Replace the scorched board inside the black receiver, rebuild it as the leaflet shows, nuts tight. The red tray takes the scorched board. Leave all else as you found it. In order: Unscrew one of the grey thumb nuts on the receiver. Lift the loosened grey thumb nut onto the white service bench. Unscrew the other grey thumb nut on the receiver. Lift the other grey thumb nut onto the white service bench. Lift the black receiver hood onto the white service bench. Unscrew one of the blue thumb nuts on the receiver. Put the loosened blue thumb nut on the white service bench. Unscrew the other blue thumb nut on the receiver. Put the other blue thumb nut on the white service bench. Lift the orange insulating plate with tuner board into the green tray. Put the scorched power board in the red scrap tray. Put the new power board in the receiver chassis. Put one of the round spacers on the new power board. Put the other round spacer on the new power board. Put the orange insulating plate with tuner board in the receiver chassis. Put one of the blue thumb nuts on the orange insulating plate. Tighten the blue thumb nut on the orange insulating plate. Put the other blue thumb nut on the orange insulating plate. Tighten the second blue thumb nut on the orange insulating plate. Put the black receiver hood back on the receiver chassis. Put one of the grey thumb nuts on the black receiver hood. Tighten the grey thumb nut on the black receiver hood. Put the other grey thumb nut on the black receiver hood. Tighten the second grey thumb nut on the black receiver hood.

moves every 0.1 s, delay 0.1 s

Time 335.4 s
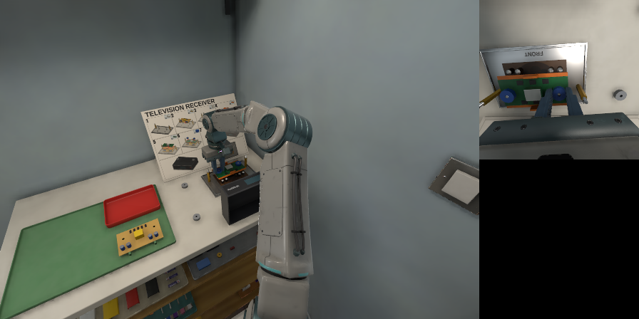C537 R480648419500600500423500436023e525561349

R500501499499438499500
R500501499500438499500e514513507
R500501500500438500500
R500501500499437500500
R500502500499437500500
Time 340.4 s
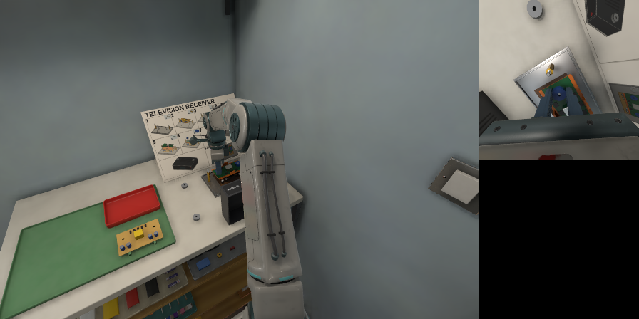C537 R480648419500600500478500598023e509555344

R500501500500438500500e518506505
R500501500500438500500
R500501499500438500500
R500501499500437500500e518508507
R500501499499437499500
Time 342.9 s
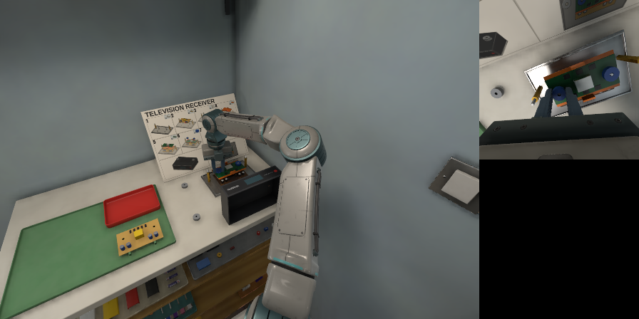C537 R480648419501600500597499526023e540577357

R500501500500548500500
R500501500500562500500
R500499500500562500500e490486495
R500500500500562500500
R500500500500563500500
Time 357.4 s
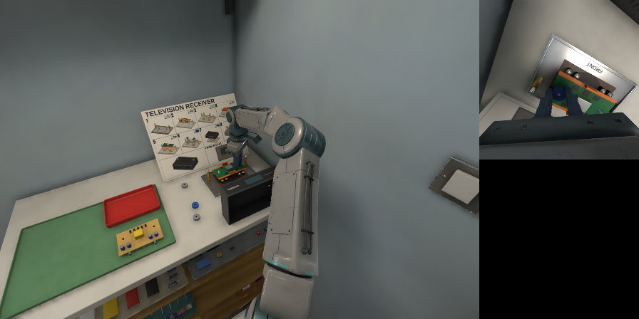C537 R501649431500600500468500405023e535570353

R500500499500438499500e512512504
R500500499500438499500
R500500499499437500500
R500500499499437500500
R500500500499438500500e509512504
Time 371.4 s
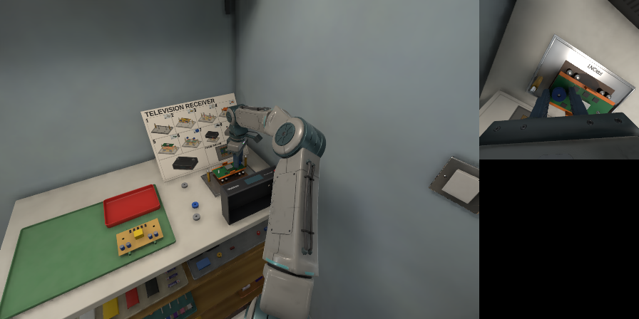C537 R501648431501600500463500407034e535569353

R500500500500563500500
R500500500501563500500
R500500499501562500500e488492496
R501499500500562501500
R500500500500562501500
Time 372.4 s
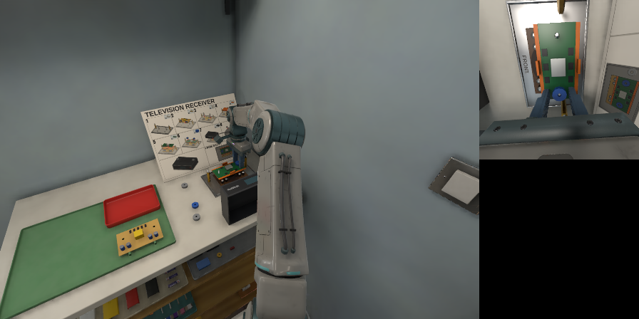C537 R501648431501600500452500588034e521562350

R500500500500562500500e487498499
R500500500500562500500
R500500500501562500500
R500499500501558500500
R500500500500538500500
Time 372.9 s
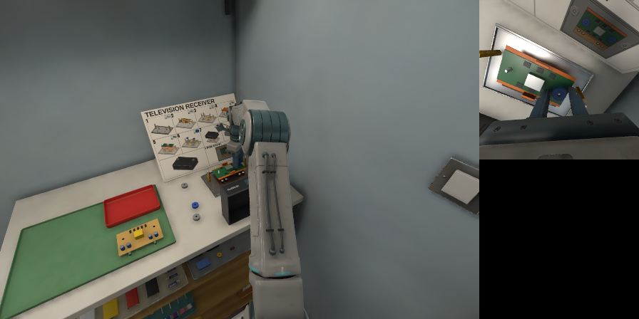C537 R501648431501600500554500584034e514561349

R500500500500512500486
R500500500500479500500
R500500500500454500500e514502501
R500500500500441500500
R500500500500438500496
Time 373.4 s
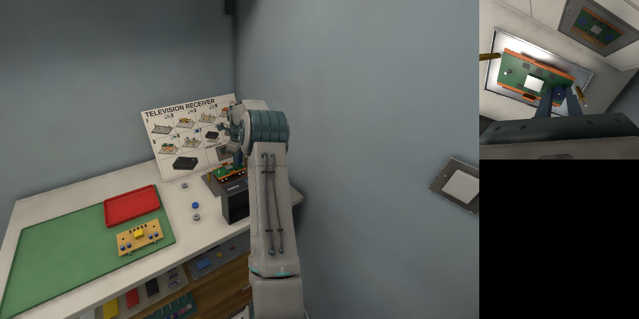C537 R501648431501600500539500592024e514560349

R500500500500437500500
R500500499500437500500e517503503
R500500499499438500500
R500500499499438500500
R500500499500438499500
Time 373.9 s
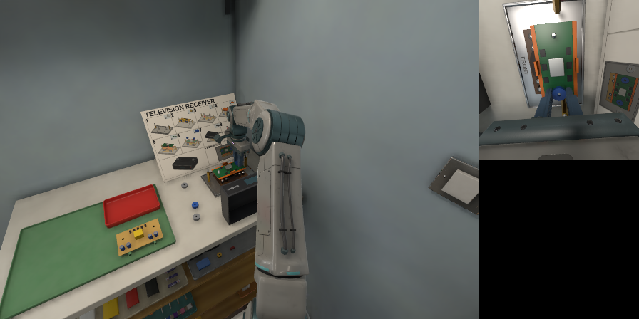C537 R501648431500600500447500584023e521562350

R500500499500437499500e516506503
R500500499499437499500
R500501499499438500500
R500501499499438499500
R500501499499438499500e514510504
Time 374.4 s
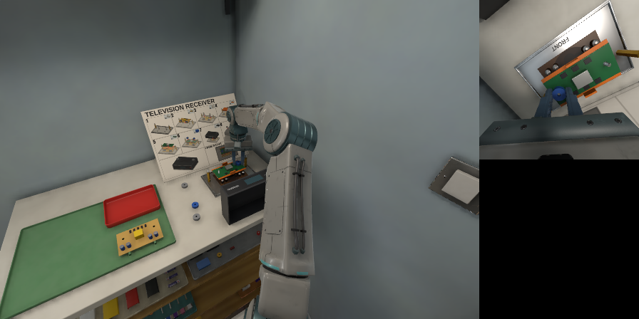C537 R501648431500600500401500483023e529565352

R500501499499437499500
R500501499499438500500
R501501499499438500500
R501501499499438500500e513511504
R501501499499437499500
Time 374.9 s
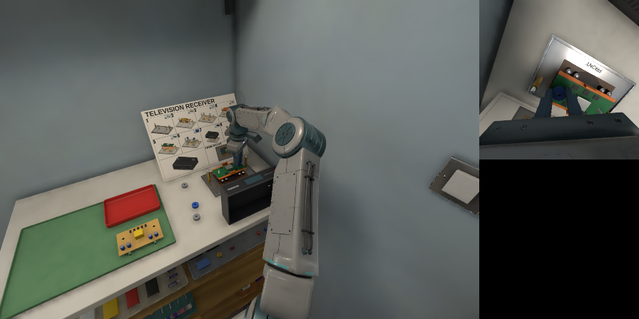C537 R501648431500600500468500405023e535569353

R500501499500437499500
R500501499500438499500e511512504
R500501499499438500500
R500501500499438500500
R500501500499437500500
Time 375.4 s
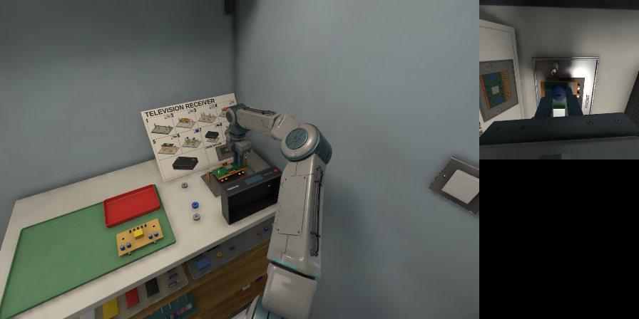C537 R500648431501600500568500427023e541575355

R500501500499437499500e509513503
R500501500500441499500
R500501500500462500500
R500501500500484500500
hold
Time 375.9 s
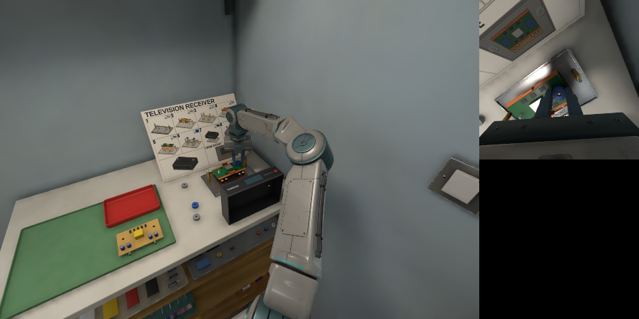C537 R500648431501600500600499506023e544580357

hold
R500501500500524500511
R500501500500548500500
R500501500500562500500e493491497
R500500500500563500500
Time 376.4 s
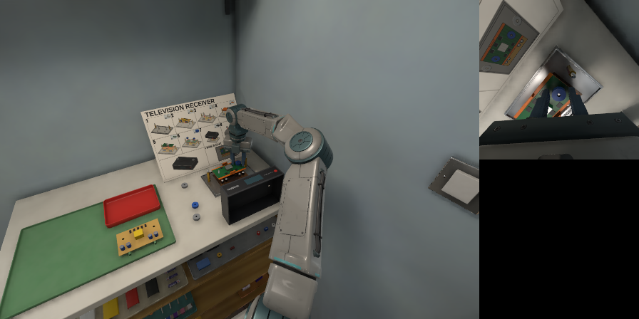C537 R501648431501600500594499467034e543578356

R500499500500563500500
R499499500501563500500
R500499500501562500500e492489496
R500500500500562500500
R501500500500562500500
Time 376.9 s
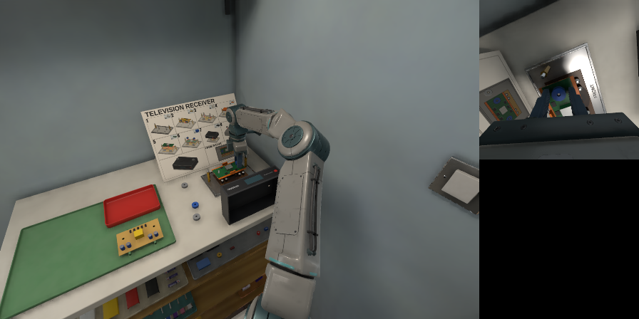C537 R501648431501600500515500401034e539573354

R500500500500562500500
R500499499501562500500e490490496
R500500500501563500500
R500500500500563500500
R500499500500562501500
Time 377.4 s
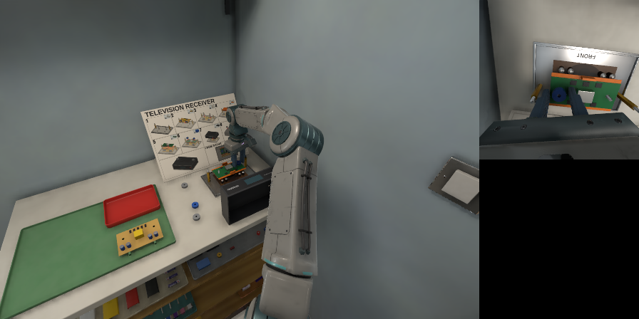C537 R501648431501600500420501440034e533568353

R500499500500562501500
R500500499501562500500e488493497
R500500500500562500500
R500500500500562500500
R500499500500563500500
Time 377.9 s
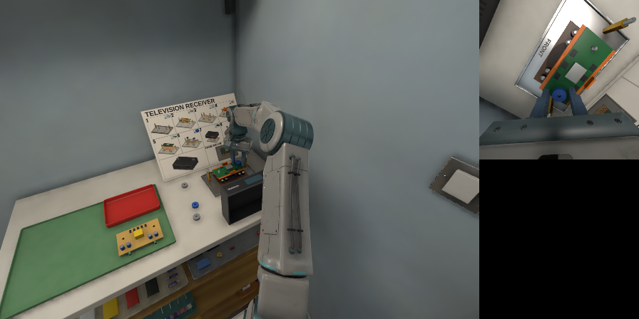C537 R501648431500600500409501541034e526564351

R499500500501562500500
R500499500501562500500e488495497
R501500500500562500500
R500500500500563500500
R499500500500562500500
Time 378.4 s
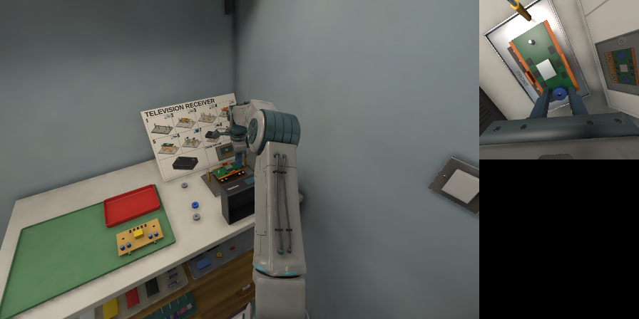C537 R501648431501600500493501600034e519562350

R500499499501562500500
R501500500501558500500e488497498
R500500500501539500500
R500500500500512500486
R500500500500479500500
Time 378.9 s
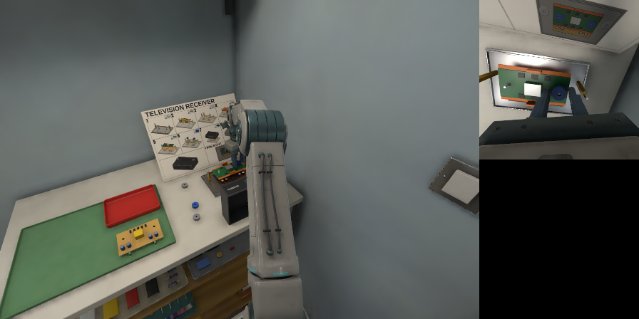C537 R501648431501600500572499569033e512560349

R500500500499454500500
R500500500500440500500
R500500500500437500496e517503502
R500500500500437500500
R500500499499438500500
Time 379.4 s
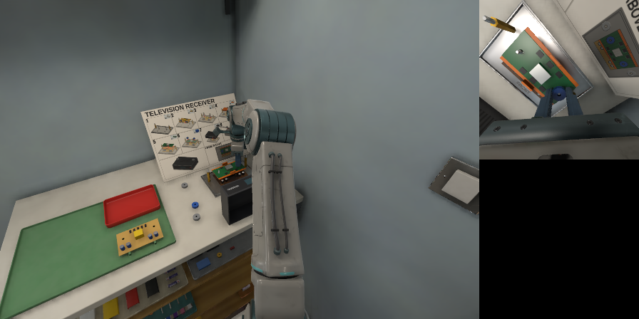C537 R501648431501600500508500600023e517561349

R500500499499438500500
R500500499499438500500e517506503
R500500499499438499500
R500500499499438499500
R500500499499437499500
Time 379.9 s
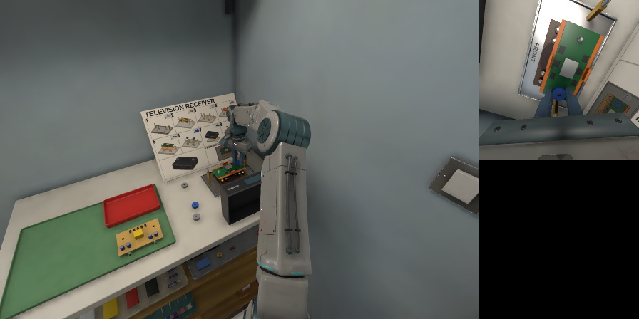C537 R501648431500600500416500555023e525563351

R500500499499437500500e516508504
R500501499499438500500
R500501499499438500500
R500501499500438499500
R501501499500437499500e515511504
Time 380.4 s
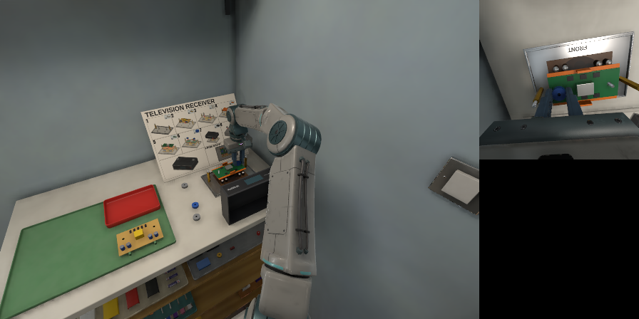C537 R500648431500600500418500443023e531567352

R501501499499437499500
R501501499499438500500
R500500499499438500500
R500500499500438500500
R500499500500438499500e511511503
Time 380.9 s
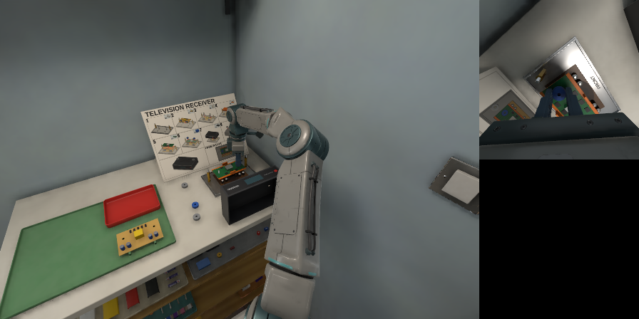C537 R500648431500600499511499401023e538572354

R500499500500438500500
R501499500499437500500
R501499500500437500500
R500498500500438500500e509511503
R500499500500442500500
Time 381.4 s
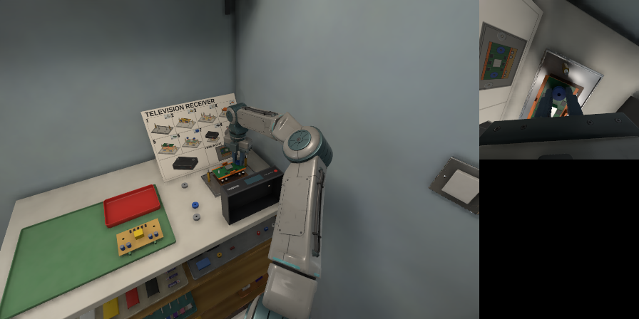C537 R501647431501600500593499463023e542577356

R500499500500462500500
R500500499500484500500
R500499500500497500500
hold
hold
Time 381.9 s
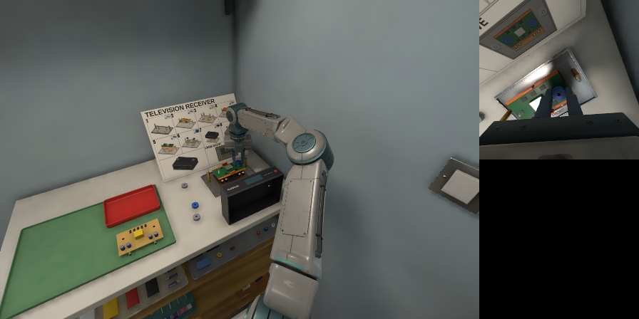C537 R501647431501600500600499506023e544580356

R500492500
R499484499500502500500
R493474494500510500500
R485471488500521500500
R474478480500537500500e490478490
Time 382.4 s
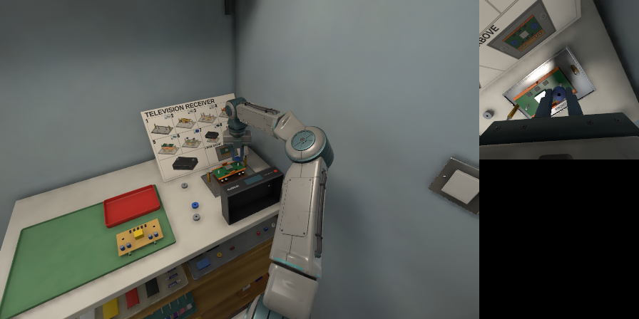C537 R499640430500600499600499498023e543577355

R466490474500549500500e487478490
R462499471500556500500e484477489
R461500471500557500500e480475488
R462500470500558500500e478476488
R462500470500558500500
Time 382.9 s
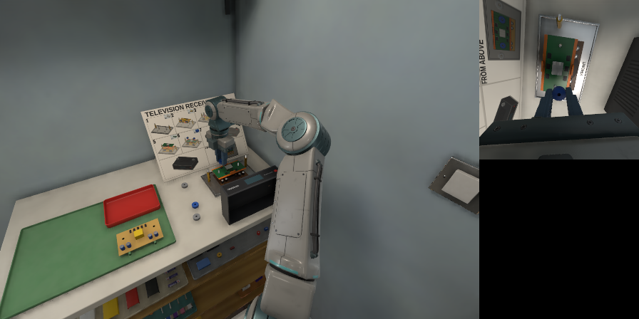C537 R482636417501600500563499422023e536565350

R462500470500558500500
R461499470500557501500
R461499471500557501500
R462501471500557501500e471483486
R466510473500553500500e473489490
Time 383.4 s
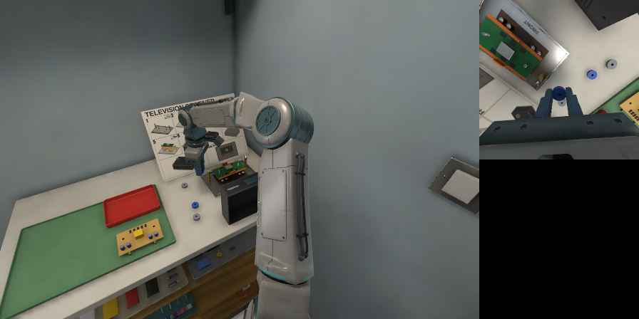C537 R463636402501600500470500405023e522553343

R471520477500544500500e476495495
R482533486500528500500e483504503
R492541495
R500541500
R501534500
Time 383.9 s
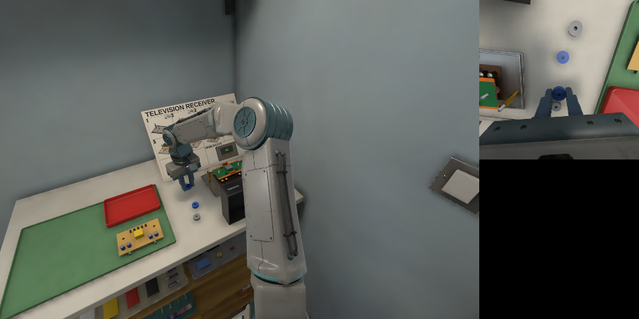C537 R453650395501600500426501433023e512552342

R500523500
R500515500
hold
R500502499500501500511
hold
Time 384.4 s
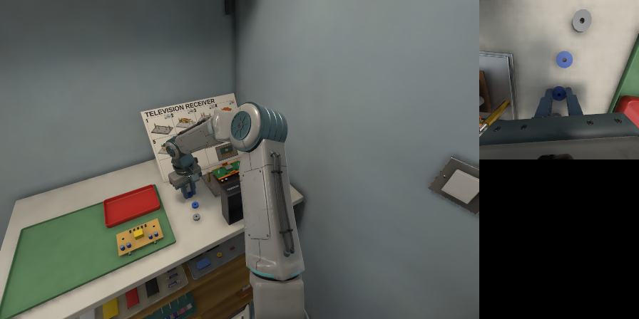C537 R453659395501600500426501433023e510556345

R500501500500500500500
hold
hold
hold
R501486500
R501472500
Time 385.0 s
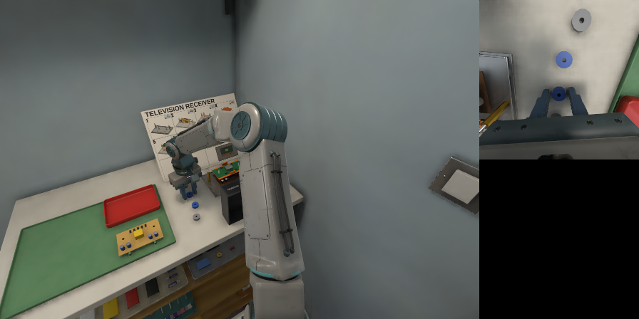C537 R453659395501600500426501433034e510556345

R500458500
R502454501500503500500e507485485
R512457510500517500500
R525466519500533500540
R535481528500546500540
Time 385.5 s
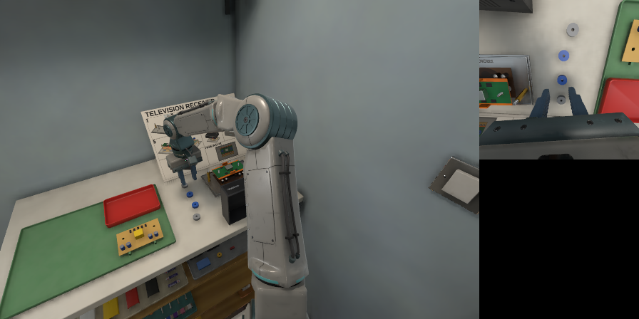C537 R456639397501600500417501444034e513550339

R539493532500552500540
R542500534500555500515
R542501534500556500500e506507508
R542500534500556500500
R542501533500555500500
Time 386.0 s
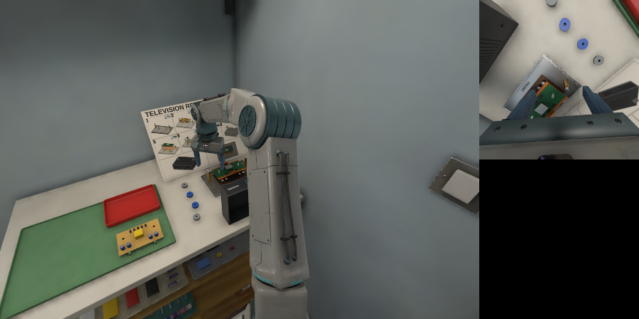C537 R476636413501600500405501532086e514549339

R537504531501550500500
R531508525501542500500
R519507515501526500500
R508503506
hold
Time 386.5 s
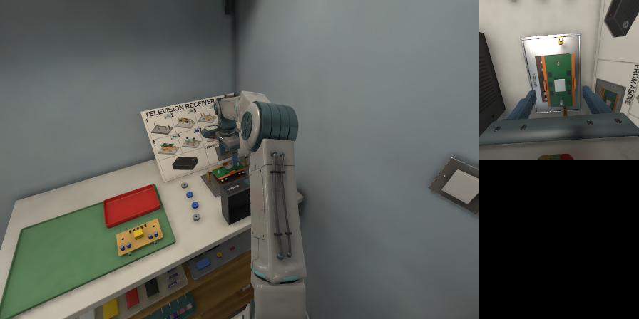C537 R490638424500600500447500585086e515555344

hold
R500500500500500500500
R499508500
R499522500
R499531500500499500500
R499529500e502510509
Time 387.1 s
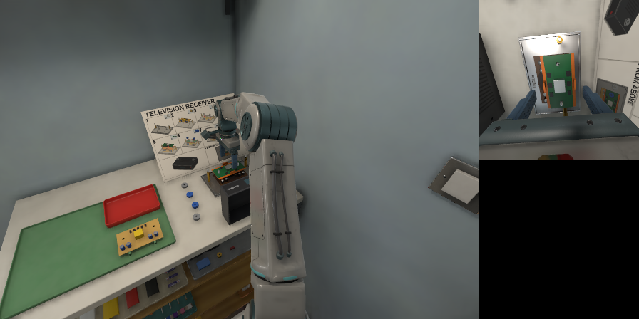C537 R490641425500600500447500585086e515556345

R500518500
R500508500500500500500
hold
hold
R500500500500500500484
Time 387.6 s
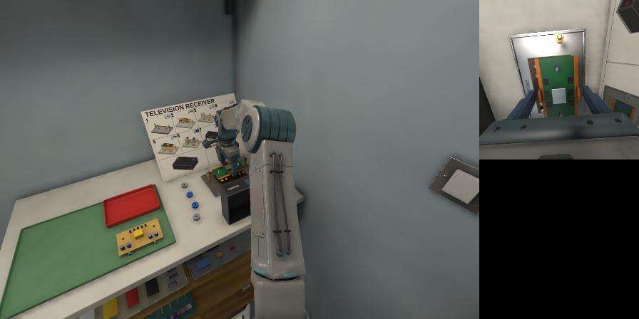C537 R490650425500600500447500585086e516558347

hold
hold
R500500500500500500497
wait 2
R500497500
R500492500
R500486500
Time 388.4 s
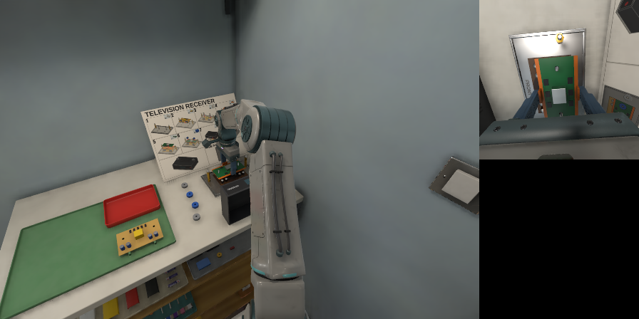C537 R490649425501600500447500585071e516558347

R500481499
R500476500
R500473500
R500481500
hold
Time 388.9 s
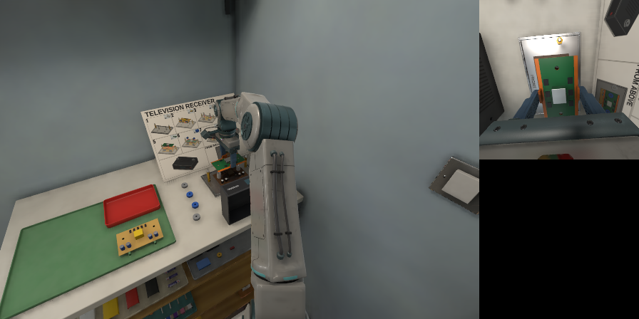C537 R490638425500600500447500585071e515555345

R500500500
hold
hold
R487495488
R472492475
R460492464
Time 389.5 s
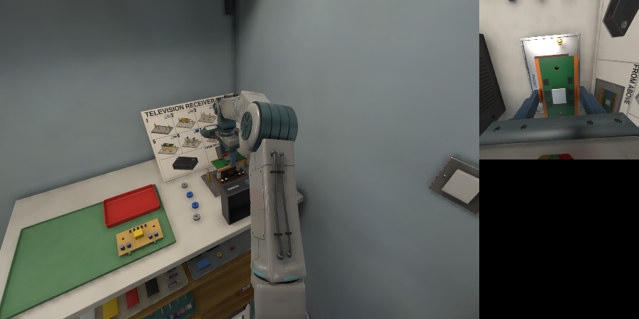C537 R489638423500600500447501585071e515554343

R458497462500501500500e487482480
R457500461e487485481
R456499460e485487482
R456499460e483488482
R456499460500501500500e483489483
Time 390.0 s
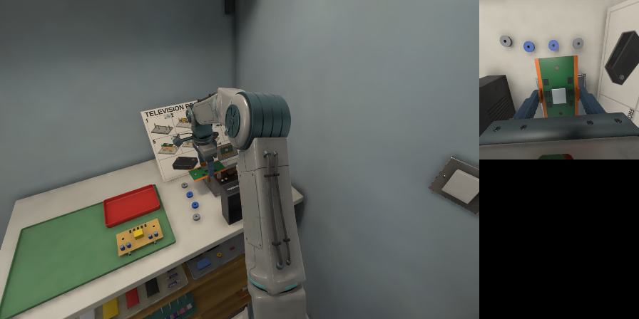C537 R468636405501600500447500585071e508545333

R456500460
R456500460
R456500461
R456500461
R456500460500501500500
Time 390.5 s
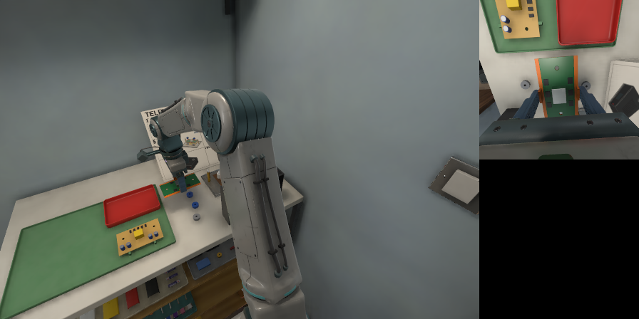C537 R446636386501600500448500585071e499541325

R456499460
R456499460e483500492
R456499461499500501500
R457500461499501501500
R456500461
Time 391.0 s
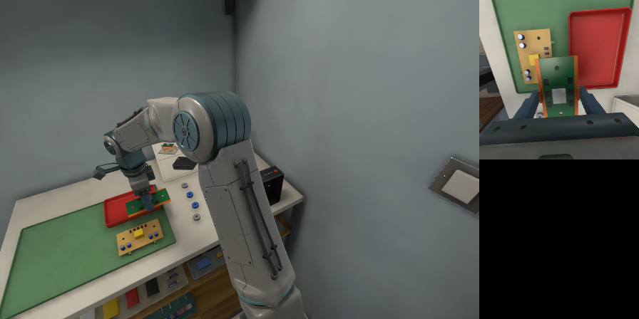C537 R426636368501600500449500586071e489541320

R456500460
R456500460
R457499461
R457501461500501500500e474511493
R460506463e473513495
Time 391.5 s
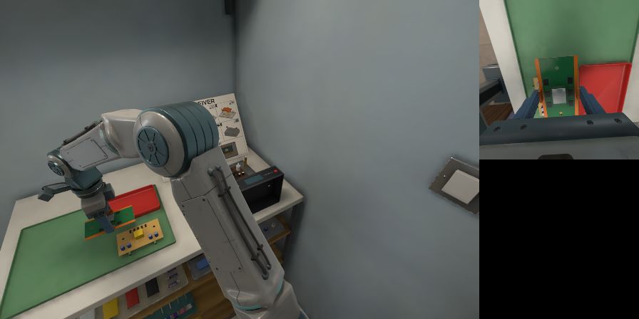C537 R402636346501600500450500586071e477544315

R464514467e473515496
R476528479e477515499
R489540491500500501500e482516504
R499543499e488514507
R501536500e490512507
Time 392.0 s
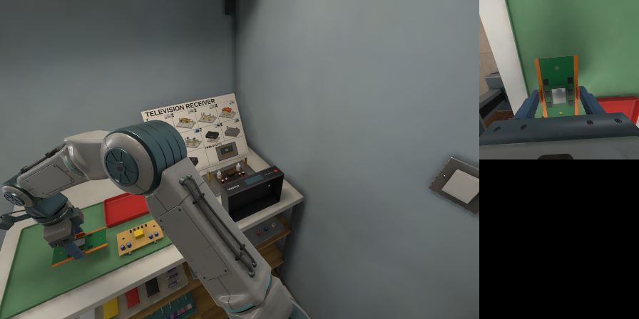C537 R387646333501600500450500587071e465551315

R500525499e493508505
R500515500
R500506501
R501502500500500500515
hold
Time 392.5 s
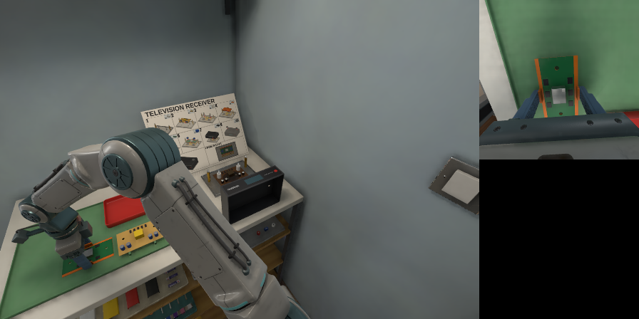C537 R387658333500600500451500587071e461555317

hold
hold
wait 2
R500486500
R500471501
R501455501
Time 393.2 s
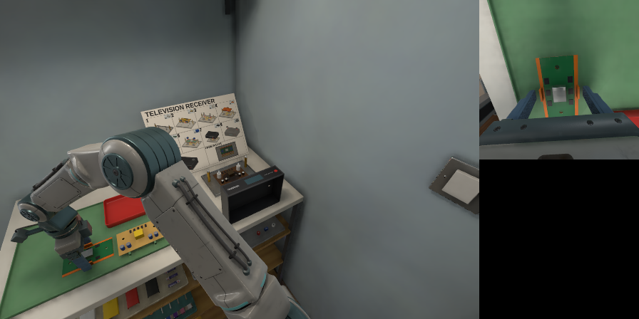C537 R388655333501600500451500587086e462554316

R504451503500498500500
R516458514500492500500
R531473526500486500460e530485507
R542488536500483499460e533487513
R545496538500481499460
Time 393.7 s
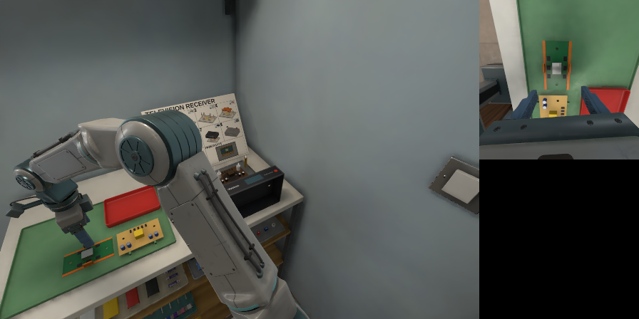C537 R396636340500600500440500580065e472546314

R544500538500480500500
R545501539500480500500
R545500539500480499500
R545499538500480499500
R545500538500480500500e529498512
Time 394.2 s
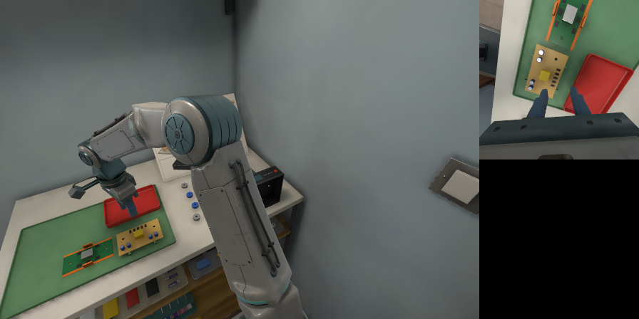C537 R418636359501600500416500555041e487542320

R545500539500481500500e529500513
R545501539500480499500
R544500538500480499500
R545500538500480500500
R545500539500480500500
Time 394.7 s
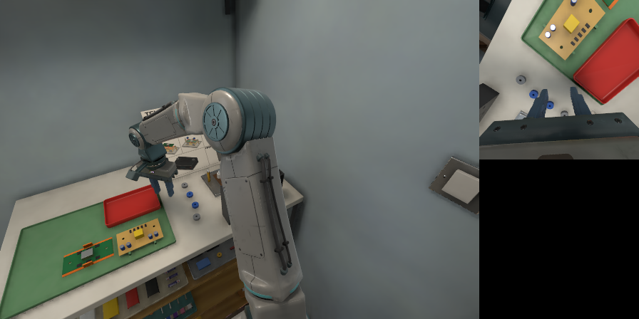C537 R440636378501600500403500524041e500541326

R545500539500480499500e526507515
R545500538500480499500
R546500538500481500500
R545500538500480500500
R544500538500480500500
